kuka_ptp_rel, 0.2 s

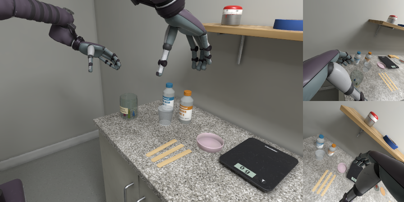R joints -51 21 -15 86 -37 58 47, 599 -7 321, 0 0 -100, 100 0 0, 114, tips 15 -24 137, 21 109 141, 4 109 141, -13 110 136, -28 111 118. L joints 25 15 -8 75 45 70 -29, 568 413 236, 5 -74 -67, -100 -6 -1, 114, tips 15 24 137, 21 -109 141, 4 -109 140, -13 -110 136, -28 -111 118. Torso joints 494. Camera 233 -373 456, 55 73 -41, 80 -60 2

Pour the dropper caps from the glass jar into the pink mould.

L: PTP_REL {A1 4.27, A2 6.57, A3 1.19, A4 -3.26, A5 7.36, A6 2.87, A7 -1.41}
